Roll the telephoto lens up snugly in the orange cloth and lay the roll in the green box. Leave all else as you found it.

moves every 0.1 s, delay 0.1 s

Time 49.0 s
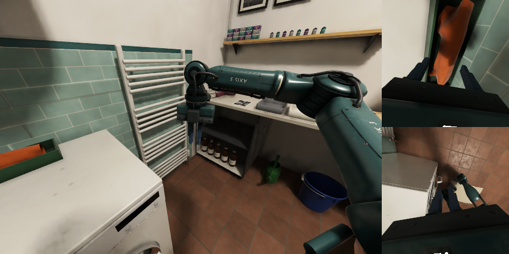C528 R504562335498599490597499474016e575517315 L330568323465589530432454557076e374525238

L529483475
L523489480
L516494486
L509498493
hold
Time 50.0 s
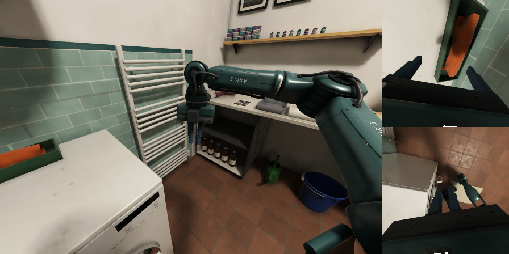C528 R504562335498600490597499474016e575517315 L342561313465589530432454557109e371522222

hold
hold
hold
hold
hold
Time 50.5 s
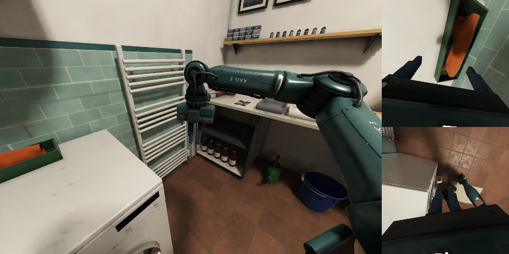C528 R504562335498600490597499474016e575517315 L342561313465589530432454557109e371522222

done
